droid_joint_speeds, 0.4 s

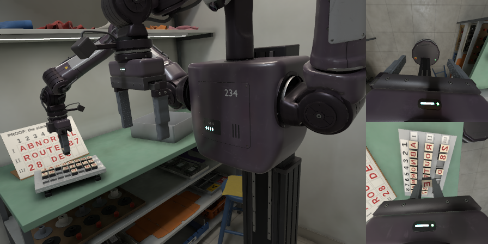R joints -11 135 -30 91 -44 43 -78, 365 -607 146, 0 0 -100, 0 100 0, 26. L joints 166 9 -124 105 -49 68 -172, 375 8 343, 0 0 -100, 0 -100 0, 110. Torso joints 667. Base. Camera 604 386 469, -63 -73 -27, -74 67 -8

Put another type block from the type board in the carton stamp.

[-0.14, -0.20, 0.31, 0.16, -0.07, -0.32, 0.60, 0.82, 0.00, 0.00, 0.00, 0.00, 0.00, 0.00, 0.00, 0.00, 0.000, 0.000, 0.000, 0.000]
